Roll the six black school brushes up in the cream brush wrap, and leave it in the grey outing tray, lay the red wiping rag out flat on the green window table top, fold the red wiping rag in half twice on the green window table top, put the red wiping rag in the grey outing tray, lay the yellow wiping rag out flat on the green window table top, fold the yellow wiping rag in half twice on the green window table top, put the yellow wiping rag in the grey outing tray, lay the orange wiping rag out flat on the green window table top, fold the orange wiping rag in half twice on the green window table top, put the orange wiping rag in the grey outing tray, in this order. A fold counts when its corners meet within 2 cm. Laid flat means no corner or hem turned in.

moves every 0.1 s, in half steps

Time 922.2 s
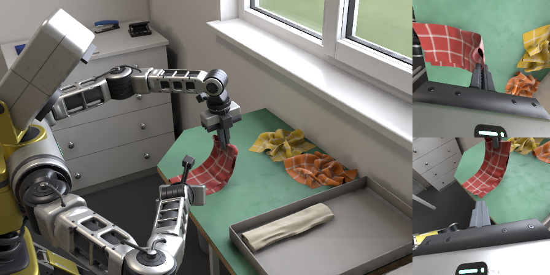C530 R477694517506553585600500493000e470651400 L503693572510599505589489544004e427643585

hold
hold
R498502506497508503510
R494506511494516504517
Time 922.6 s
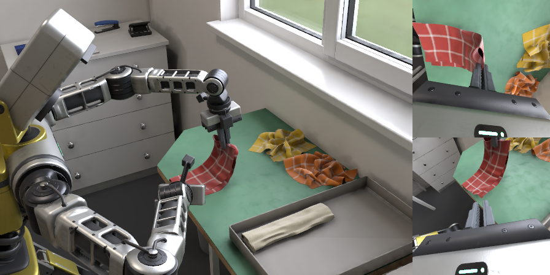C530 R477694518508554584599501490017e470652401 L503693572510599505589489544004e427643585

R492506516494520506500
R492506518494520506508
R491508520494520504500
R490510524494520504509e529512539
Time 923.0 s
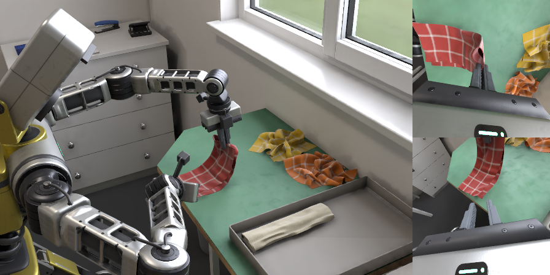C530 R475696522518558579597504475034e474655407 L503693572510599505589489544004e427643585

R491510527494520504500e531512546
R490510528494520506508e531514553
R490512530496520507500e529514563
R492512531496520505509e529516565 Le499496502
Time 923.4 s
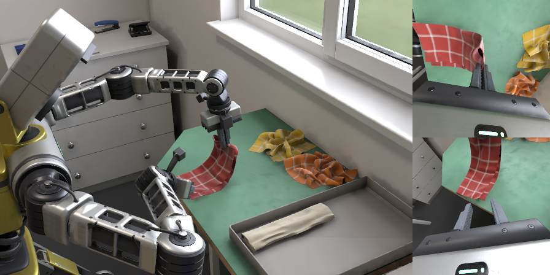C530 R473698528527562574592507461051e481658418 L503694572510599505589489544004e427643585

R491512533494520504500
R491512533494520504508
R493514533494520506500
R495514534494520506509
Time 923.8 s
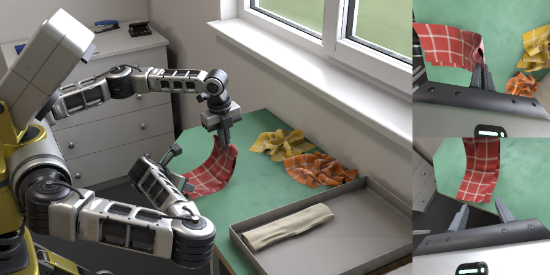C530 R472701536534567566585508448068e485661433 L503693572510599505589489544004e427642585

R497514535494520506500
R497516535494518504508
R499516534492518504500
R500514532494520504509
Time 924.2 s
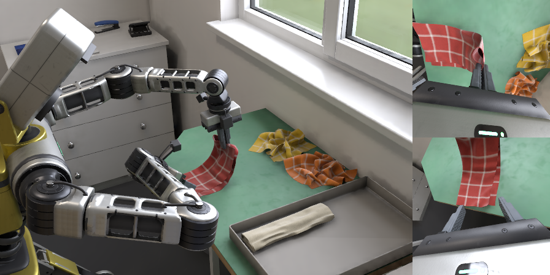C530 R471704543541571557576508436085e487664448 L503693572510599505589489544004e427642585

R500512532494520506500e498502563
R502512530494520506508e495502559
R506512527494520504500e492504554
R504512525494520504509e492504548
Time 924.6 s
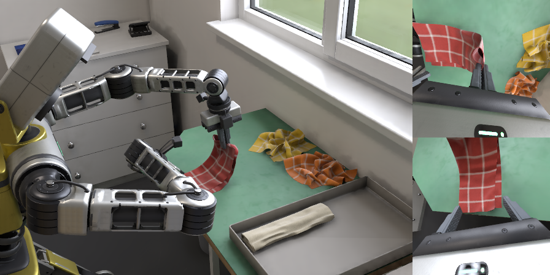C530 R472707549546575548565508425102e485665461 L503693572510599505589489544004e427642585

R503510522494518504500
R504508520494518504508
R505508516494520506500
R506508515494518506500
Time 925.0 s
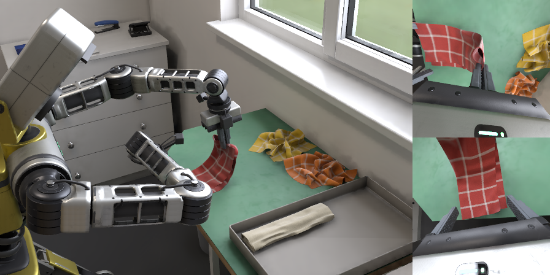C530 R473709553549579537553507416110e483666470 L503693572510599505589489544004e427642585

R505514510497512503500
R507518504
R509522503
R509520503
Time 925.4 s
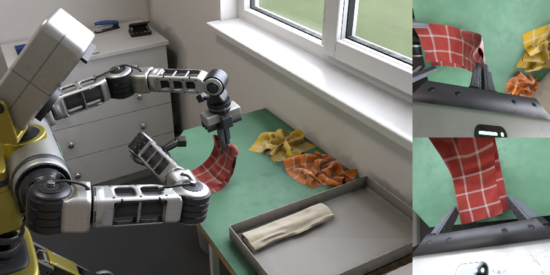C530 R474713554549580535550506414110e482668472 L503693572510599505589489544004e427642585

R506512502
R502504501
hold
hold
R500502500
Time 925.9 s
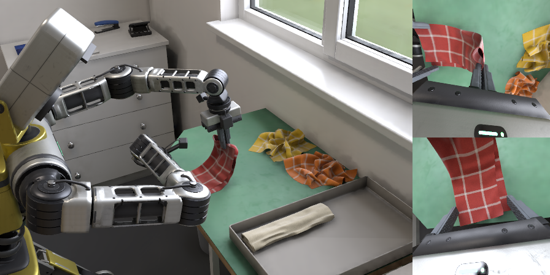C530 R475714555549580535550506414110e482669472 L503693572510599505589489544004e427642585

R500506500
R500508500
R500508500
R499508502
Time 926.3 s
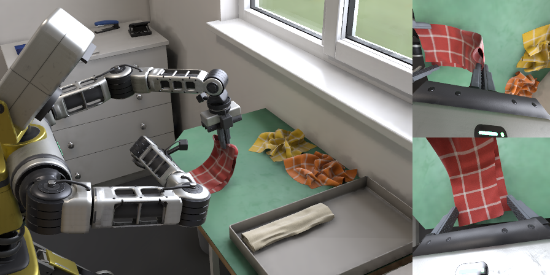C530 R475715555549580535550506414110e482669472 L503693572510599505589489544004e427642585

R499508502
hold
R501504498500500500495
hold
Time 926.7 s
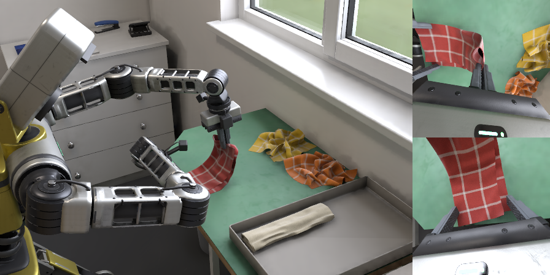C530 R475716555550579535550506414105e481670472 L503693572510599505589489544004e427642585

R503504497499502502492
R503504497
R504502495502504501497
R504502495
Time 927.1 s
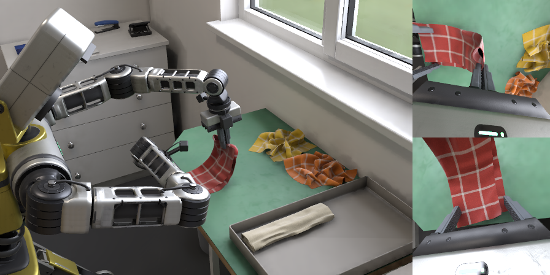C530 R475716554550579534549506413097e482670472 L503693572510599505589489544004e427642585

R504504495500504500496
R506504496499504502500
hold
R503504497
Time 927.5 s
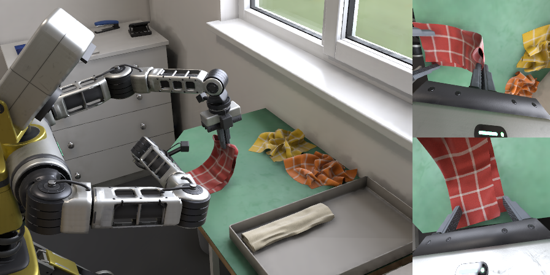C530 R476716553551580533547506412093e482670472 L503693572510599505589489544004e427642585

hold
hold
hold
R500504500500502500500
R500504500498502499500
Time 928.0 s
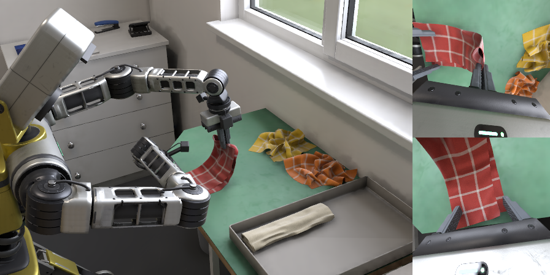C530 R476716553552579532547505412093e482670472 L503693572510599505589489544004e427642585

R500506500496500499500
R500506500496500499500
hold
R500504500498500499500
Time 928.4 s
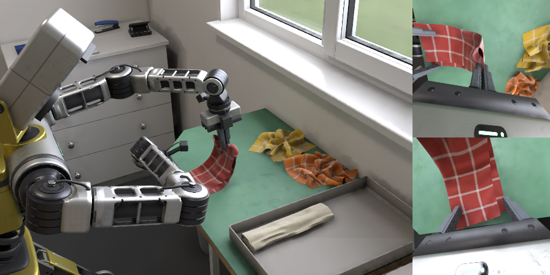C530 R476716553553579530547503412093e481670473 L503693572510599505589489544004e427642585

hold
R500504500499500502496
R501504498499502502500
R503504497499504502494
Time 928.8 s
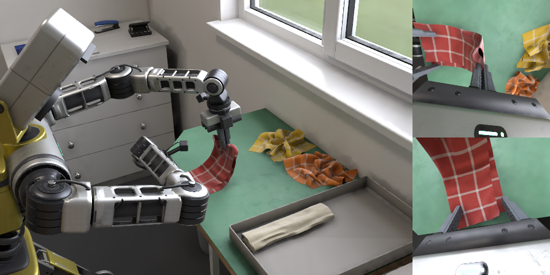C530 R477716553553580529546501411084e481669473 L503693572510599505589489544004e427642585

R503504497502506501500
R505502498502506501497
R504504495501506503500
R504504495499506502500
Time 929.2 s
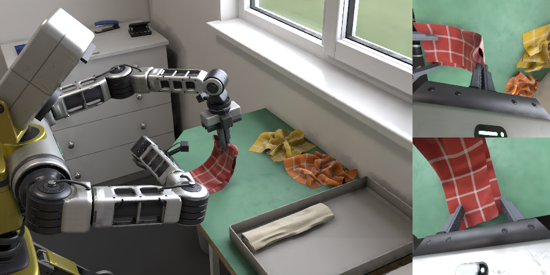C530 R477716552554580527542502409081e481670474 L503693572510599505589489544004e427642585

R503504497
hold
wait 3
R500504500500500500500
hold
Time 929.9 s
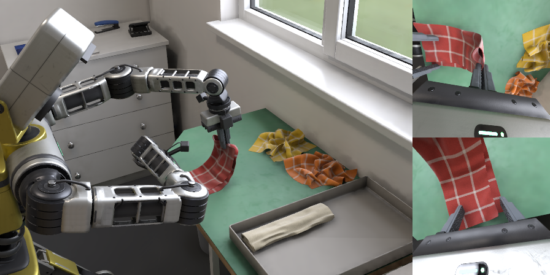C530 R477716552555580526541501409081e481670474 L503693572510599505589489544004e427642585

R500506500498500499500
hold
R503504499499502502496
R503504497499504502500
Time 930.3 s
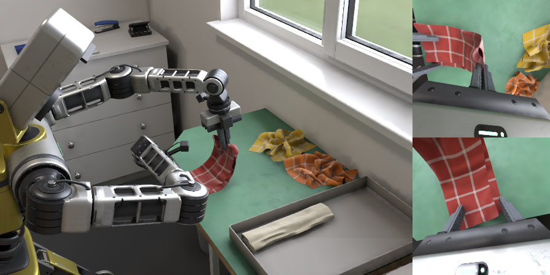C530 R478716552555580525541501409077e481670474 L503693572510599505589489544004e427642585

R503504497500506500494
R506504496500506500500
R506504496500506500497
R506504496499508502500
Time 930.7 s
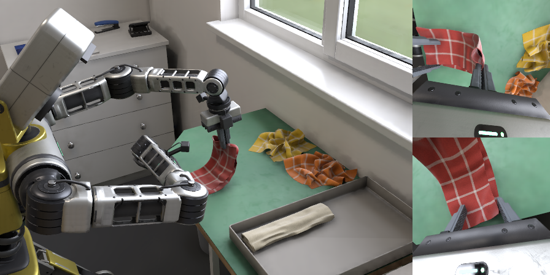C530 R478716552556579523537501407069e480670475 L503693572510599505589489544004e427642585

R504504495499508502500
hold
hold
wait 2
R501502498502502501500
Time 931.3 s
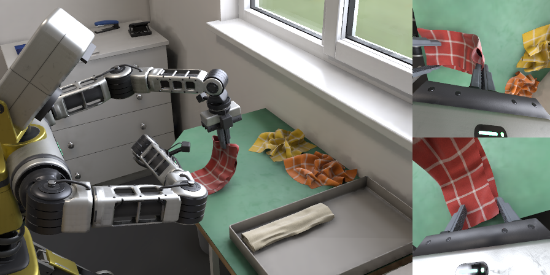C530 R479716551556580521534501406069e480670475 L503693572510599505589489544004e427642585

R501500498504502501500
R501500498508500503500
R501498498509500505500
R501498498513500506500
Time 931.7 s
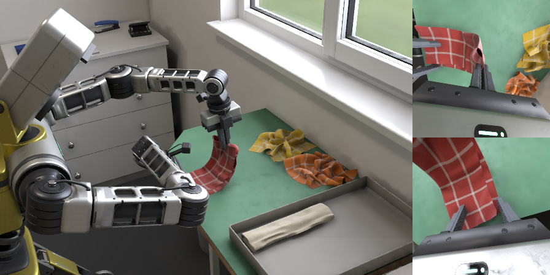C530 R479716551555580524534505406069e481671473 L503693572510599505589489544004e427642585

R500496500515500505500
R501496498519500506500
R503494499521500507500
R503496499513500505500
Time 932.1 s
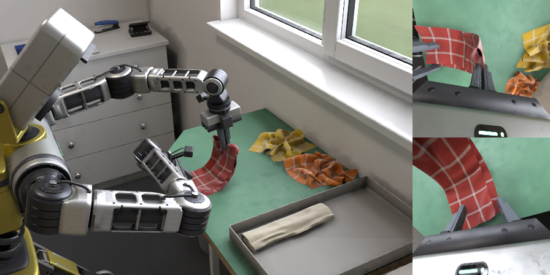C530 R479715550552578535533519408069e482672467 L503693572510599505589489544004e427642585

hold
hold
hold
R501496498
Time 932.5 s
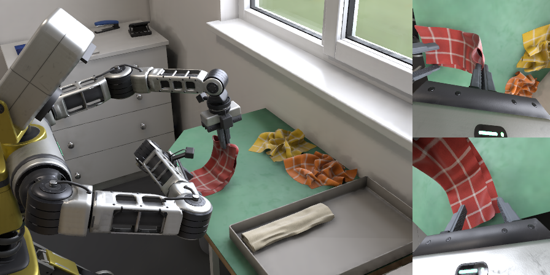C530 R479714550551578536533521408069e482673466 L503693572510599505589489544004e427642585

R502490494
R504486493
R504486495501500503496
R502488494508502507500
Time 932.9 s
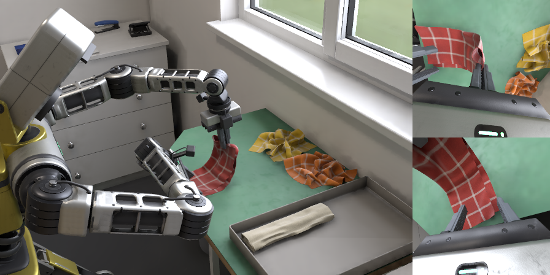C530 R480712549550578537533522408065e483672464 L503693572510599505589489544004e427642585

R498490493514502513493
R497492490518502517500e505504461
R496492492518502517496e505504460
R495490490518502517500
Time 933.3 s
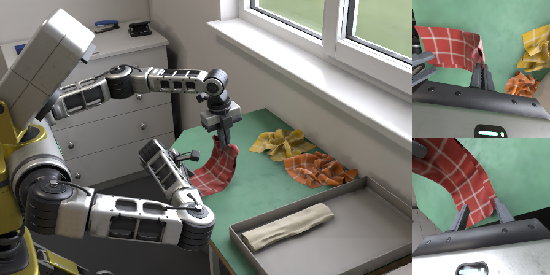C530 R479710547542579546528537411057e484672457 L503693572510599505589489544004e427642585

R496490488518504517496
R496488486520504515500
R494488485519502517496
R493490483518502517500
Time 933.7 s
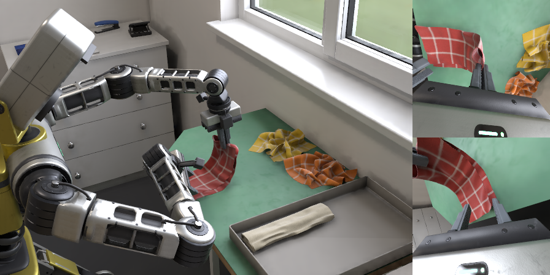C530 R478707544533576556520552417049e484675447 L503693572510599505589489544004e427642585

R491492482518502517496
R491494482518502517500
R491496482518502517495
R489498482518502517500
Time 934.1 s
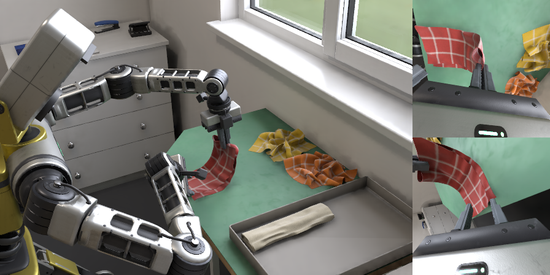C530 R476706540525572565512564424040e482677437 L503693572510599505589489544004e427642585

R489502482518504517496
R491504484518504517500e486504453
R492506487518502515496e484506454
R492508487518502515500
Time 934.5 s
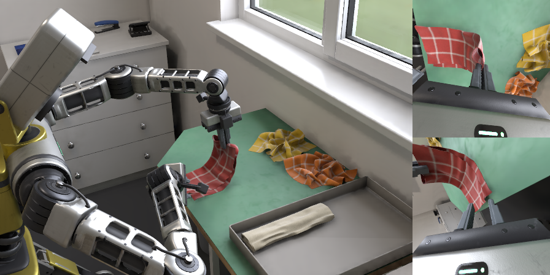C530 R474707537519565573502574433032e479679428 L503693572510599505589489544004e427642585

R493508489518502517496
R494506492518502517500
R496506494518502517500
R497504497511502510500
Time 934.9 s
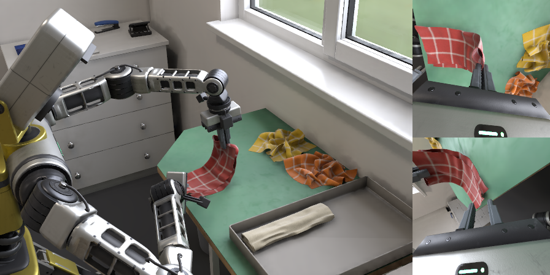C530 R473708535512558581491582443028e474682420 L503693572510599505589489544004e427642585

R501502498
hold
hold
R502504505
R504510512500500500497
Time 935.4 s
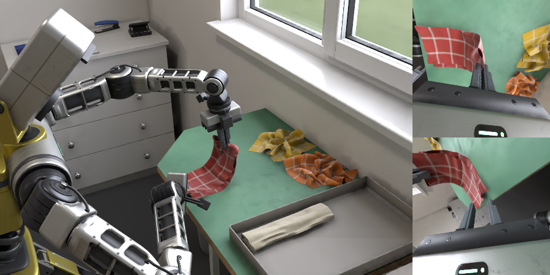C530 R473709536513557581491582444028e474682419 L503693572510599505589489544004e427642585

R505512516
R506514519
R507512517
R506510515
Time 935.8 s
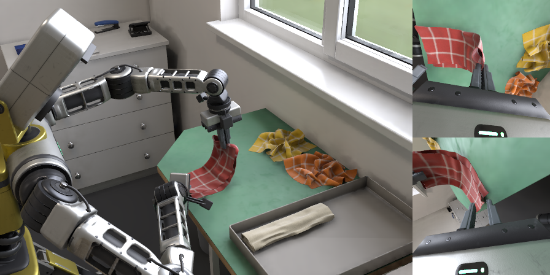C530 R475711539512557581491582443025e474684423 L503693572510599505589489544004e427642585

R504506512
R502504511
R502502511
R502502513
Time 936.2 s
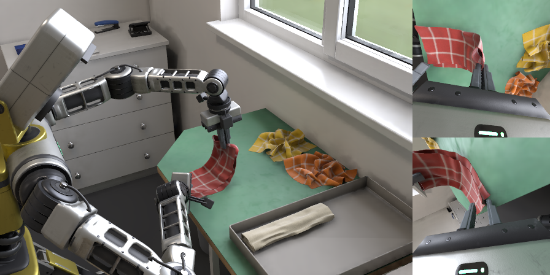C530 R475713542512557581491582444025e475686426 L503693572510599505589489544004e427642585

R503502516e507498515
R503502516
R504502514
R501502509
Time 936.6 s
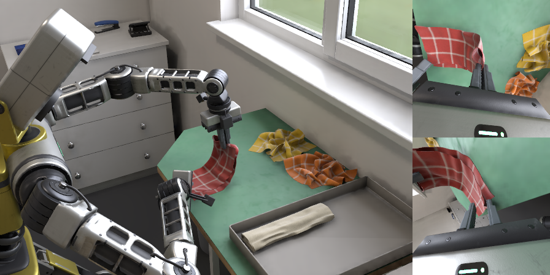C530 R476713545512557581491582444025e476686429 L503693572510599505589489544004e427642585

R501502504
hold
hold
hold
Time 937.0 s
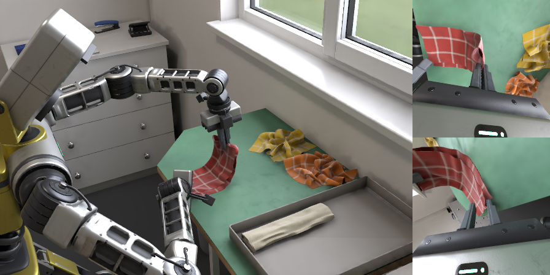C530 R476713546513557581491582444025e476686429 L503693572510599505589489544004e427642585

R500502500500500500493
R501506498500500500488
R501506498
R501506498500500500487
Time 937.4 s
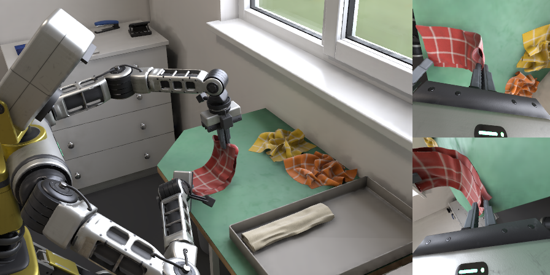C530 R476714546513557581491582444002e476686429 L503693572510599505589489544004e427642585

R499506497
R499506496
R499504497
hold
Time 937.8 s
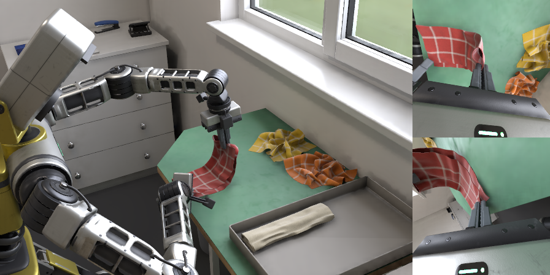C530 R476715545512557581491582444002e475687428 L503693572510599505589489544004e427642585

hold
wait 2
R500494500
R501488503
R501482503
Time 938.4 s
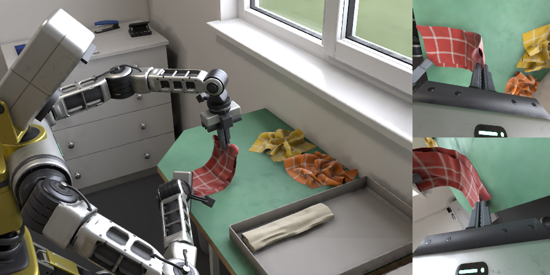C530 R476714545513557581491582444002e475687429 L503693572510599505589489544004e427642585

R501480503
R501480503
R501484503
R503490499
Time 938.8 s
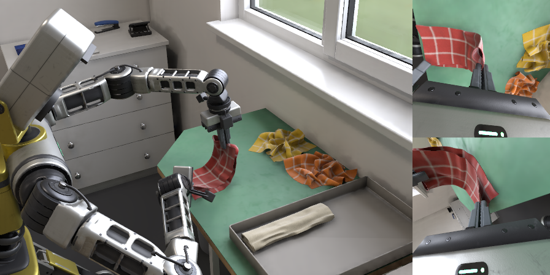C530 R476710546513557581491582444002e476685429 L503693572510599505589489544004e427642585

R503496497
R504498495
R506500494
R506500494
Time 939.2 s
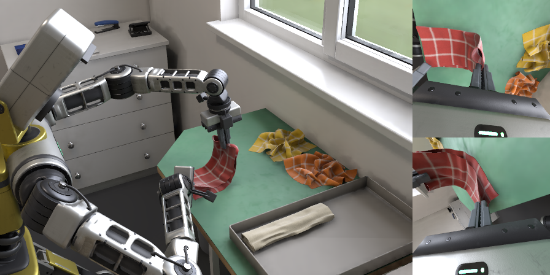C530 R477710544513557581491582444002e477684428 L503693572510599505589489544004e427642585

R508500494
R506498494
R506498494
R506498496
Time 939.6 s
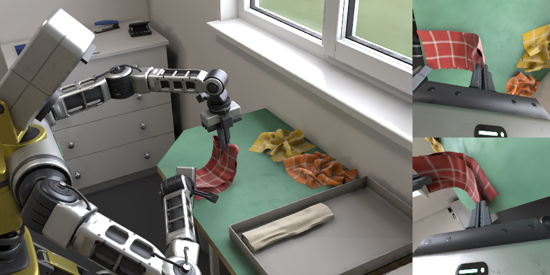C530 R478709543512557581491582444002e476684427 L503693572510599505589489544004e427642585

R506500496
hold
hold
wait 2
R497504501
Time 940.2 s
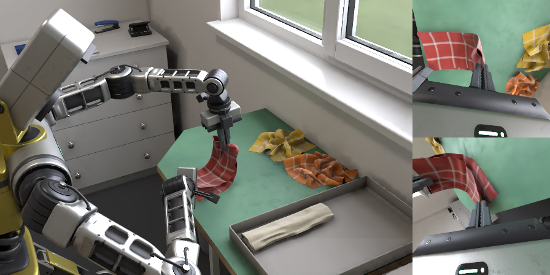C530 R479709543513557581491582444002e476683426 L503693572510599505589489544004e427642585

R497510501
R497514501
R499516502e500500500
R499516502
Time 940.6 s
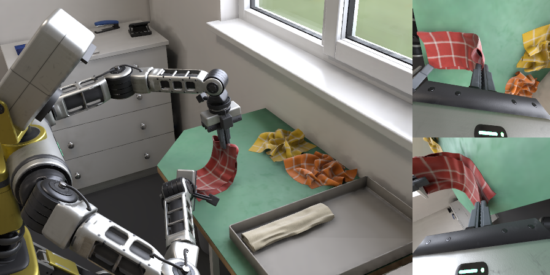C530 R478712543512557581491582444002e476684427 L503693572510599505589489544004e427642585

R500514500
R496514501
R497512501500500500514
R501502504
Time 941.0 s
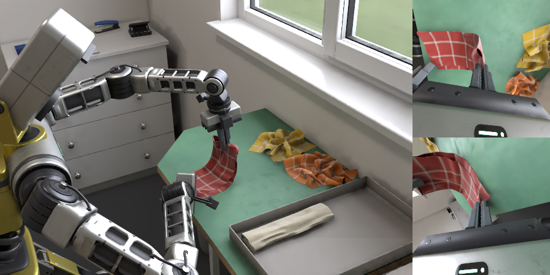C530 R478715543512557581491582444014e475685427 L503693572510599505589489544004e427642585

R501494504500500500508
R502494507
R501496504
R499494497
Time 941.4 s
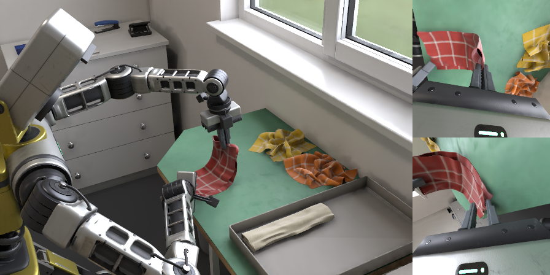C530 R478713544513557581491582444022e476685428 L503693572510599505589489544004e427642585

R498494489
R498494482
R496494480500500500503
R498494482
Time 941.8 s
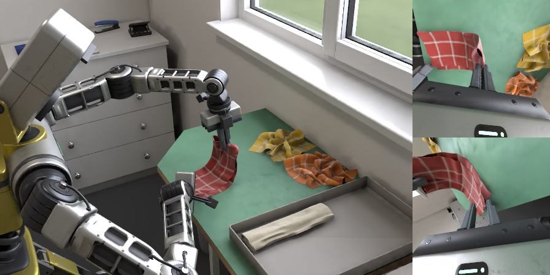C530 R478712541513557581491582444025e475684425 L503693572510599505589489544004e427642585

R497494484498500499507
R499494491492496493500
R497492497486492485507
R495490502483490482500
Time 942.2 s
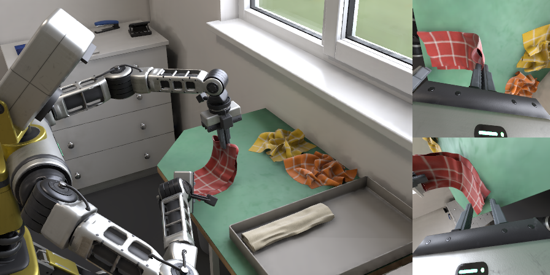C530 R477711539514560578497579439039e476682424 L503693572510599505589489544004e427642585

R495488502483488482508
R497488503483490482500e521472524
R495486502484490480508e520472528
R494484506484490480500e516480533
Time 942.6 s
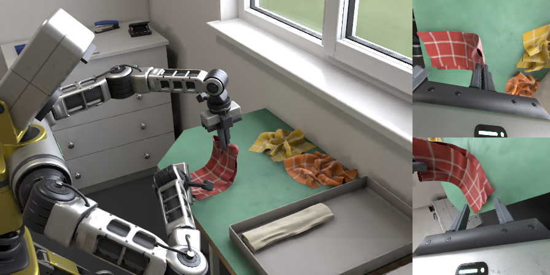C530 R476708540517567572513571431055e480677430 L503693572510599505589489544004e427642585

R494486511483490482508
R495490515483490482500
R494494517483490482508
R495498520483490482500
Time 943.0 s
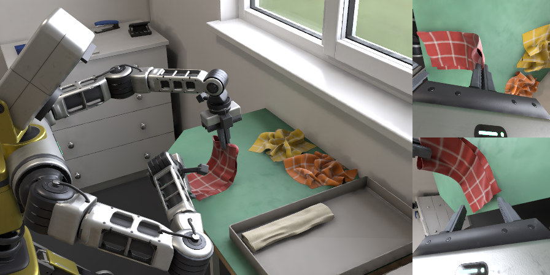C530 R475706543522573565528559424071e483674438 L503693572510599505589489544004e427642585

R499502521483490482508
R499506521483490482500
R500508519483490482508
R501508517484490480500
